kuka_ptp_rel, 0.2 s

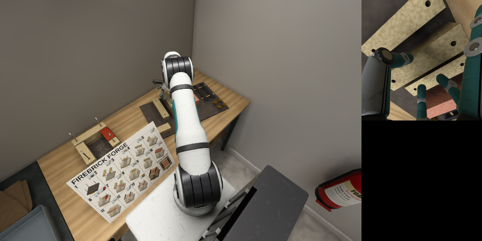R joints 35 62 63 0 55 71, 624 -389 102, 0 0 -100, -27 -96 0, 58, tips 0 -37 147, 110 -35 132, 21 30 147, -22 30 146, -113 -37 129. Torso joints 781. Base. Camera -4 132 900, 43 -43 -80, -70 -71 0

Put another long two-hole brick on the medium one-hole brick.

PTP_REL {A1 -0.09, A2 1.69, A3 -0.44, A4 -0.01, A5 -1.25, A6 0.00}
GRIP(57.8)
